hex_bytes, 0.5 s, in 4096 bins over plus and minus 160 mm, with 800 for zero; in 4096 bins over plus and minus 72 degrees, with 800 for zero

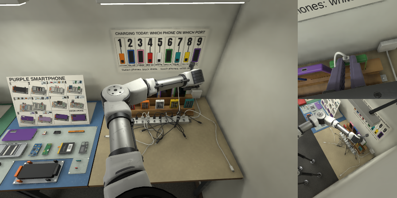R 199 523 672, -3 71 71, 100 -1 5, 11. Base. Head -3 44. Camera 723, 0 69 72, 100 0 0

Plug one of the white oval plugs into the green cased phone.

7E07F881C8007F5800CD6800800800800800
